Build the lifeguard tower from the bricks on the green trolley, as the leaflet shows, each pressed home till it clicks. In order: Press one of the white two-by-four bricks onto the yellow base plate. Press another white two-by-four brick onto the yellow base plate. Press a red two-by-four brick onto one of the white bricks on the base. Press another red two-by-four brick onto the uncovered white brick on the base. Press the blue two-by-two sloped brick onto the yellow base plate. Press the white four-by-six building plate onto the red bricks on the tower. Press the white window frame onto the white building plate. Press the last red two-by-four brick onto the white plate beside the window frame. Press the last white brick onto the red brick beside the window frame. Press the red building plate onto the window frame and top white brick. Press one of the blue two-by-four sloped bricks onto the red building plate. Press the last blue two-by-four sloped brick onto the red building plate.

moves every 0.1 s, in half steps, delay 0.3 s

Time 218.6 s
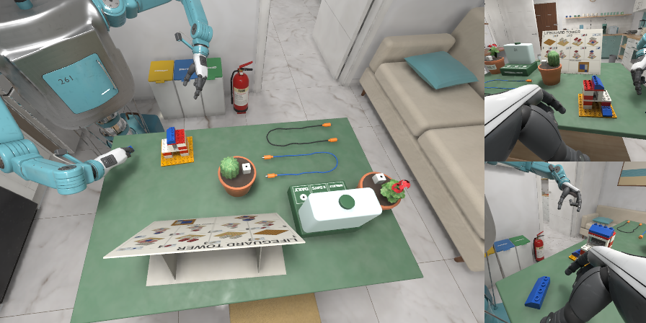C559 R388673360465580549581499559054t515500624i515594626m506544574e324649345 L447655429449579465443500582053t516499624i516407625m506456574e432603531

R503500503
hold
hold
hold
R492506509t500505500i500496500e485506495
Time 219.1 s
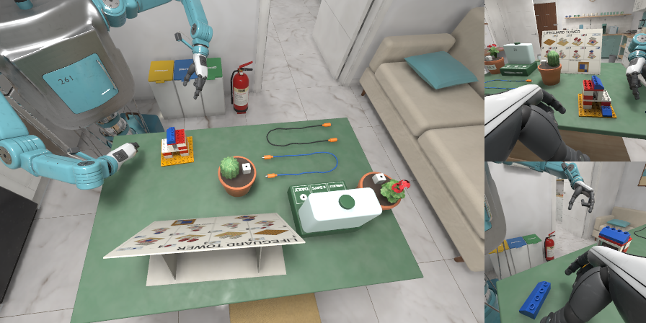C559 R391674363461580546575499566054t515500624i515594626m506544574e327646345 L447655429449579465443500582053t516499624i516407625m506456574e432603531

R483512520e472512492
R473520532e463522494
R469526536501498498500
R473528532t500506500i500494500m500500499
R480528523t500501500i500500499m500500501
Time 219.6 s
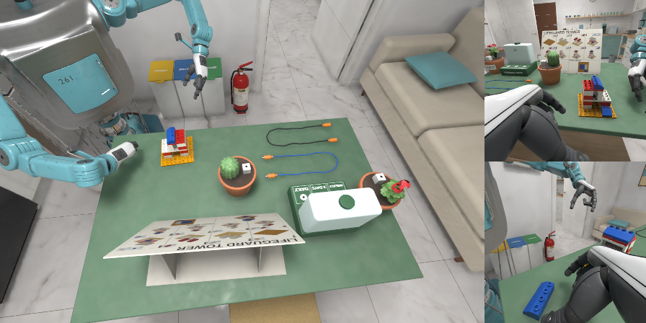C559 R388676365461580546575499566048t515504624i515590626m506544574e324647344 L447655429449579465443500582053t516499624i516407625m506456574e432603531

R487524512t500505500i500496500m500500499
R493518508t500498500i500502500m500500501
R497510503
hold
hold
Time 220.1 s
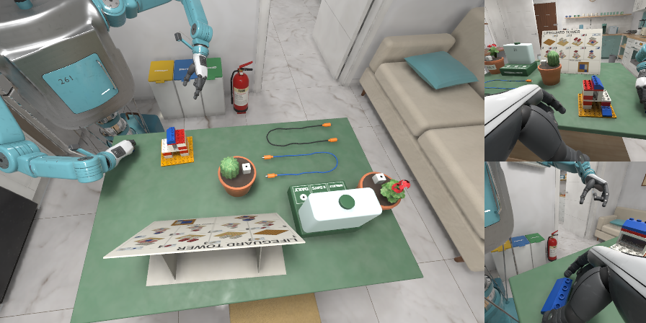C559 R383682372461580546575498567043t515508625i515587625m506544574e317654345 L447655429449579465443500582053t516499624i516407625m506456574e432603531

hold
Rt500505500i500495500
Rt500510500i500489500
Rt500511500i500489500
Rt500501500i500499500m500500499
Rt500506500i501495500m500500497
Rt500510499i501490499
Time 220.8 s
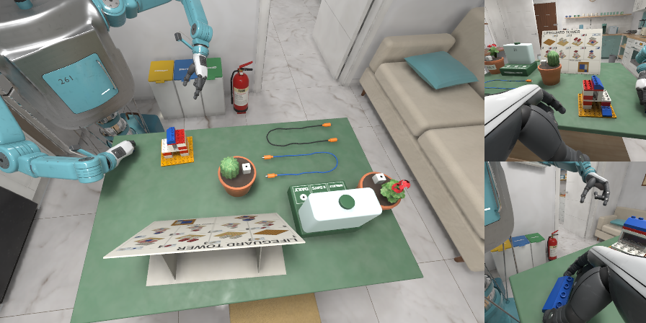C559 R383683372461580546575498566040t515509625i515584626m506544574e316654346 L447655429449579465443500582053t516499624i516407625m506456574e432602531

Rm500500497
Rt501512499i501488499m500500497
Rt501513499i501488499m500500497
Rm500500497
Rm500500497
hold
Rm500500497
R500498500
R503482500500502500500m500500497
R506462500500506500500
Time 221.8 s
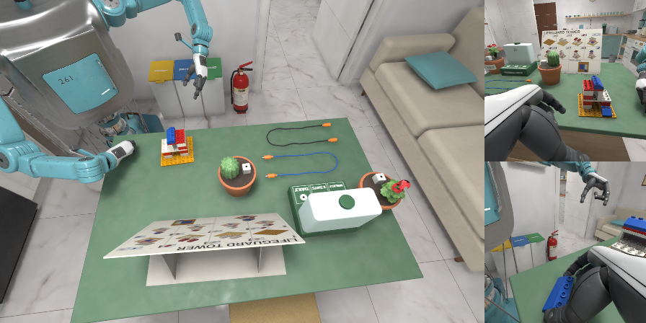C559 R383683372461580546575498566039t515510624i515583625m506544567e316654346 L447655429449579465443500582053t516499624i516407625m506456574e432602531

R516446500499516502500
R526438501499526502500m500501499
R531436501500534500500
R534442500502536501500
R534448500502536501500
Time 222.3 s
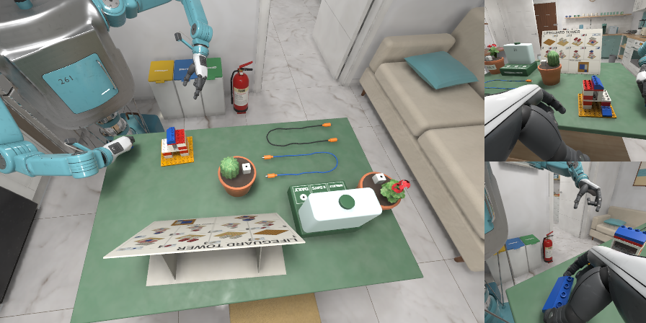C559 R385675372465580548580499560039t515510624i515583625m506544564e316653345 L447655429449579465443500582053t516499624i516407625m506456574e432602531

R536452502500536500500
R536456502500538500500
R534462503500538500500
R533472502500536500500
R534478503500536500500
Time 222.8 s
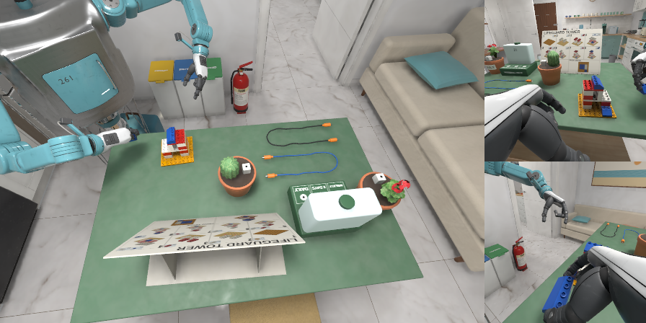C559 R395660372482580557595500531039t515510624i515583625m506545563e316651343 L447655429449579465443500582053t516499624i516407625m506456574e432602531

R534482503500536500500
R534484503500538500500
R534488503500538500500
R536488504501536498500
R536488504501536498500
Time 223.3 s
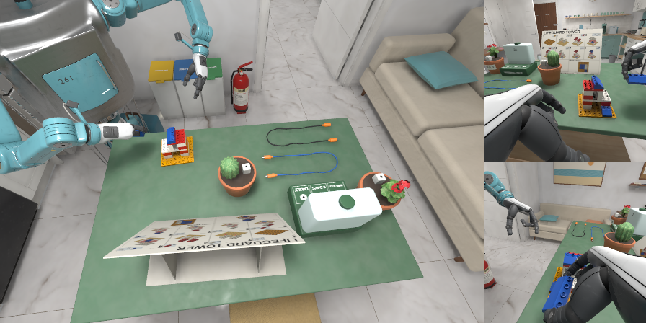C559 R406653373503580560600500494039t515510624i515583625m506545563e317651343 L447655429449579465443500582053t516499624i516407625m506456574e432602531

R534490503500538500500
R534494503500538500500
R534496506498536499500e519496509
R534498506498536499500e520488501
R536498504498538499500e524484500
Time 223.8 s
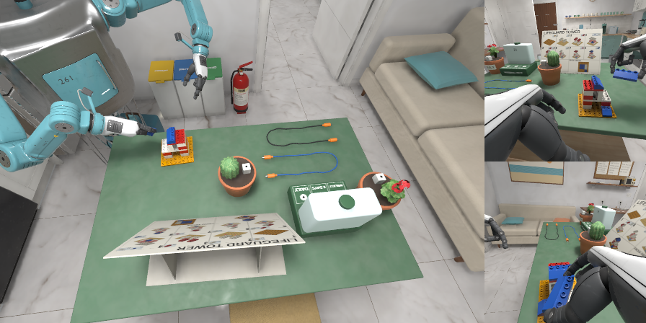C559 R415650374522580556593500464039t515510624i515583625m506545563e320652346 L447655429449579465443500582053t516499624i516407625m506456574e432602531

R536500507500538500500e529484504
R536500507500536500500e534488516
R537500506498536499500
R537500506498538499500
R536500507500538500500
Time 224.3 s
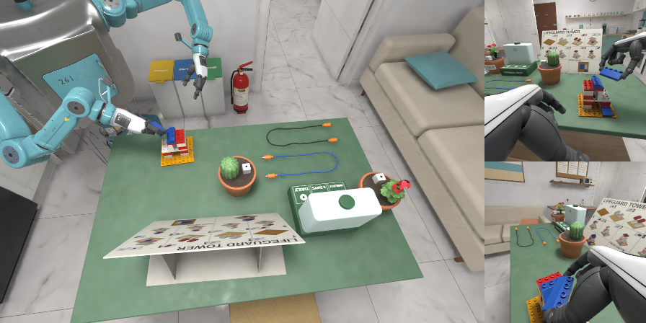C559 R425650375539580545576500435039t515510624i515583625m506545563e327649347 L447655429449579465443500582053t516499624i516407625m506456574e432603531

R536500507500538500500
R536500507498536499500e545480531
R536500507498536499500t502513499i500488499e544466522
R536502507498536499500e546462524
R532506506500536500500e545462528
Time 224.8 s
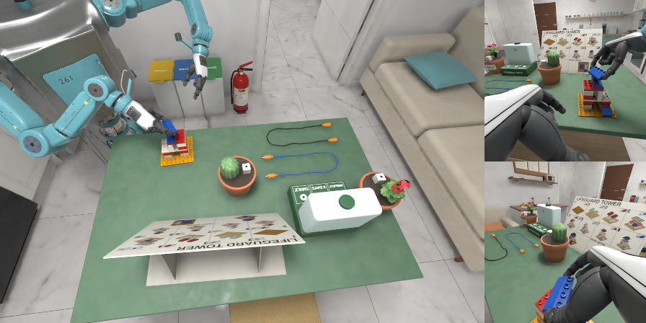C559 R436650376552580529550499413039t515510624i515583625m506545563e338648357 L447655429449579465443500582053t516499624i516407625m506456574e432603531

R520516504500532500500e531472522
R510524501498524499500e518480513
R498526499498514499500e504492501
R491524498e495500490
R493516499
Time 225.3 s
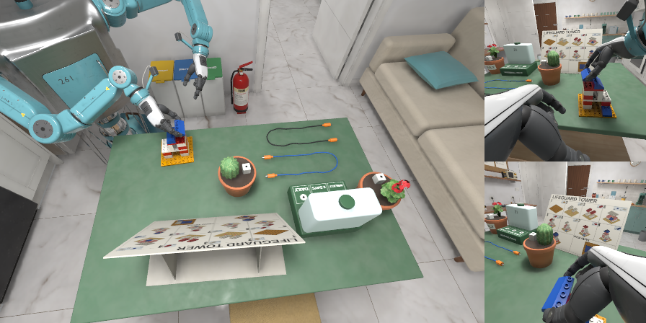C559 R443653377559580511521498402039t517510624i514583625m506545563e348639363 L447655429449579465443500582053t516499624i516407625m506456574e432603531

hold
R499500502t499513499
hold
hold
R497502497499498502500
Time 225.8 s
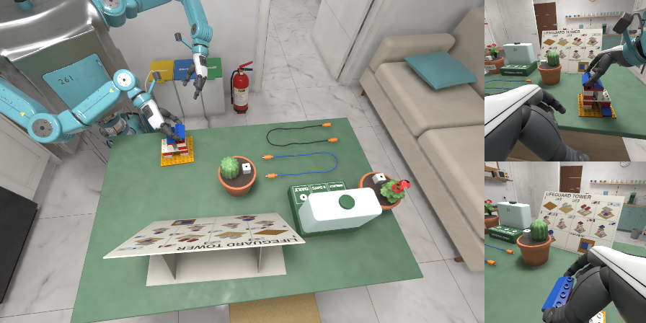C559 R443656376560579508517498401039t517510624i514583625m506545563e348638362 L447655429449579465443500582053t516499624i516407625m506456574e432603531

R495504496497496503500e496492486
R495506496e497486482
R495506496e497488485
R497508500502498501500e498492490
R500508500e499492492
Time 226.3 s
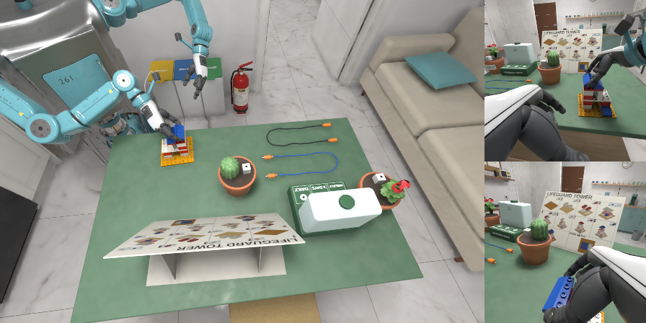C559 R442657376559580508518497402039t515510624i514583625m506545563e348638361 L447655429449579465443500582053t516499624i516407625m506456574e432603531

R498510499e501490493
R498512499e500492494
Re500496497
hold
hold
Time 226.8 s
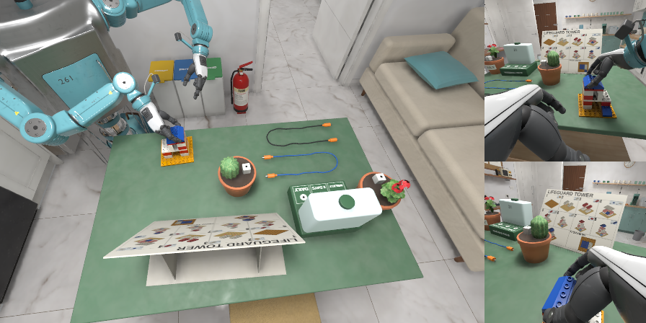C559 R441659376559580509519497402039t516510624i515583625m506545563e348635358 L447655429449579465443500582053t516499624i516407625m506456574e432603531

hold
Rt498516499i501484499
R500510500t499528496i503473496m500500501e503492497
R503512500t500537491i504464491e504488495
R503514500t500538491i504463491e504490495
R503518500t500539490i503463490m500500499e503492497
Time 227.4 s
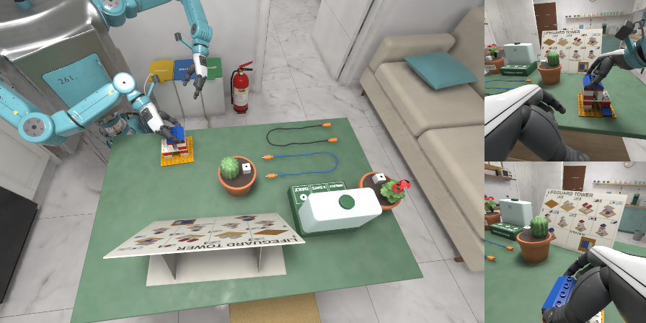C559 R441659376559580509519497402039t517510624i515583625m506545563e347634358 L447655429449579465443500582053t516499624i516407625m506456574e432602531

R503522500t500538491e503494500
R503524500e503494500
R503526500e503496500
R500526500t502538491e501496498
R497528497e498496496
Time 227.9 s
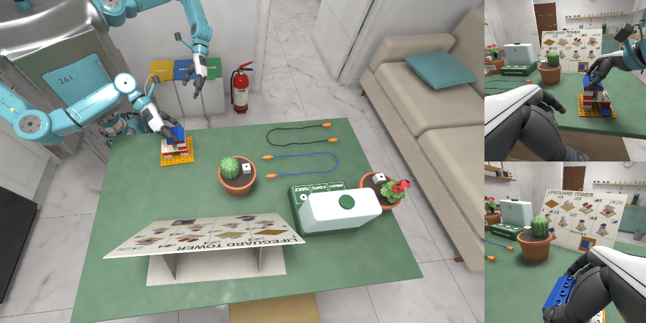C559 R441660376559580509519497402038t517511624i515583625m506545563e348631356 L447654429449579465443500582053t516499624i516407625m506456574e432602531

R494528498e498496496
R491528498e498498496
Re498502499
R494526498
hold
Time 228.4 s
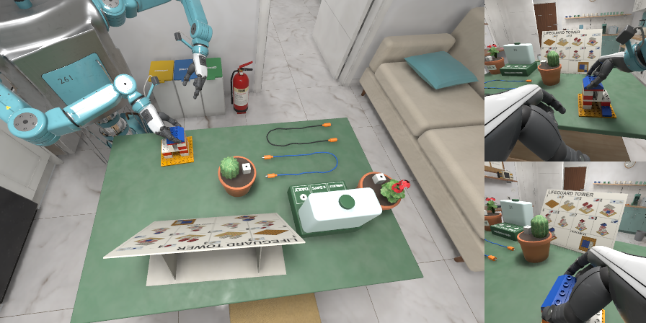C559 R441660376560579509520497402038t519511624i515583625m506545563e348628354 L447655429449579465443500582053t516499624i516407625m506456574e432602531

hold
R497518500t498520498i501480498
R500512500t499500500i500499500
R503508500t500499500i500501500
R504504501t500499500i500501500
R504500501t500499500i500502500
R504498501t500498500i500502500
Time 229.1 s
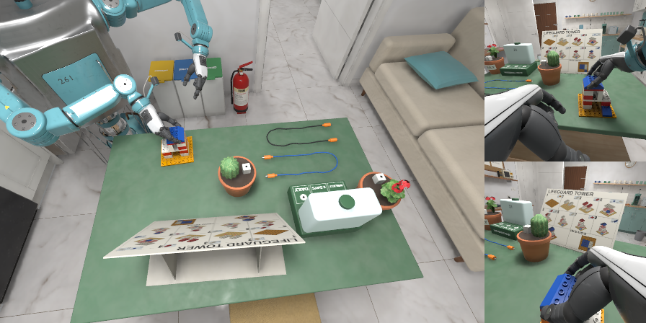C559 R440661376559580510520497402040t521510625i515584625m506545563e348627354 L447655429449579465443500582053t516499624i516407625m506456574e432602531

R504490501t498492500i500508500m500499505
R500480500t496491500i500509500m500499506
R488470495t495494500i500505500m500500507e499472483
R475466489m500500506e492460469
R453466481m500500505e474468457
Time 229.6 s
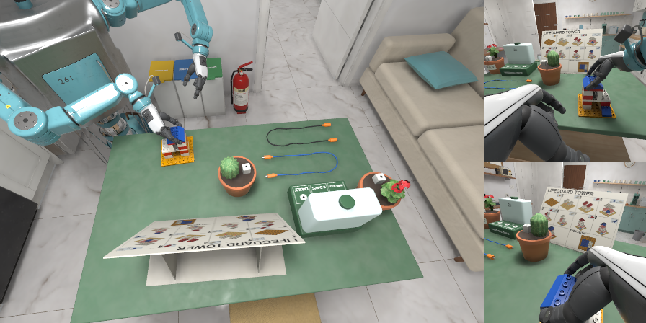C559 R441660376558581509519497402045t521506625i515587625m506544563e349626354 L447655429449579465443500582053t516499624i516407625m506456574e432602531

R433468471t499501500m500500504e458484448
R417466465e446488440
R411466463e439488439
R418468463499500502500e439488448 L500500500
R428474470e446490459
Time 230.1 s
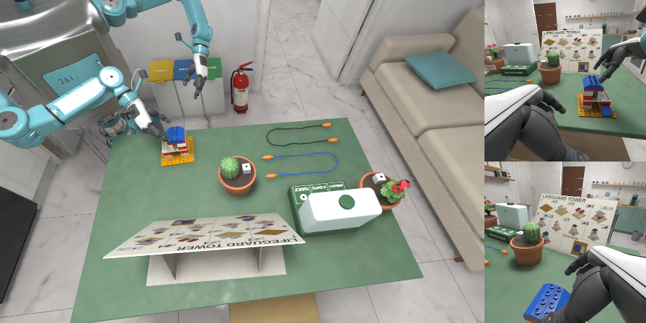C559 R432651372559580509519497402053t516500625i515593625m506544573e344620345 L447654429449579465443500582053t516499624i516407625m506456574e432602531

R443480477e457492471
R459486483e467494477
R479492490
R493496496
hold
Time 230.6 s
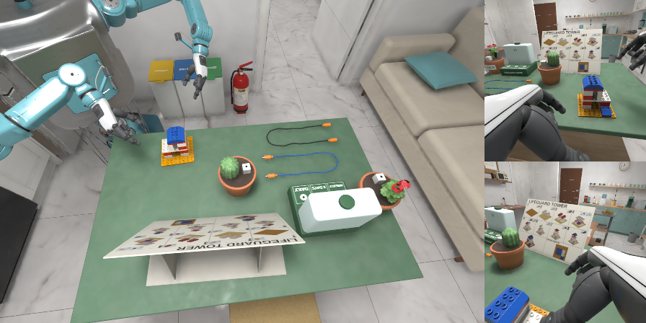C559 R412644364559580509519497402053t516501625i515593625m506544574e329617333 L447655429449579465443500582053t516499624i516407625m506456574e432602531

hold
hold
hold
hold
hold
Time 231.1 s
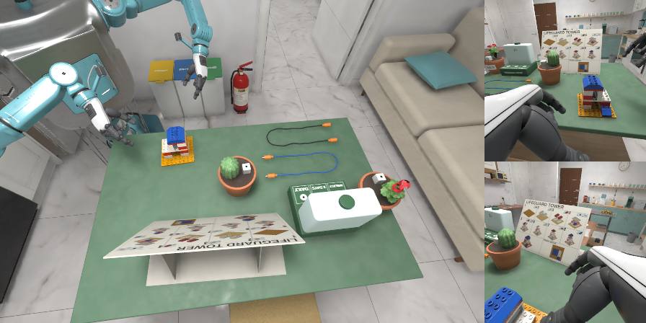C559 R409642362558581509519497402053t516501625i515593625m506544574e327616331 L447655429449579465443500582053t516499624i516407625m506456574e432603531

hold
hold
hold
hold
hold
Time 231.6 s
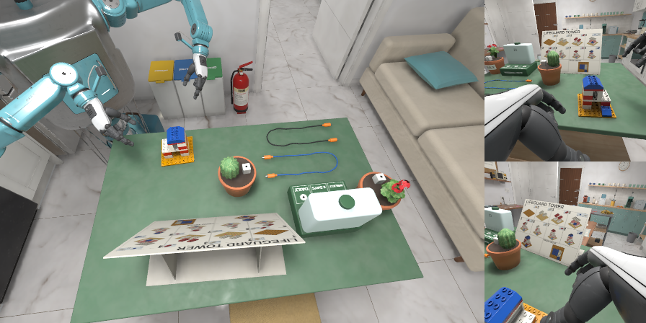C559 R409642362558581509519497402053t516501625i515593625m506544574e327616331 L447655429449579465443500582053t516499624i516407625m506456574e432603531

done
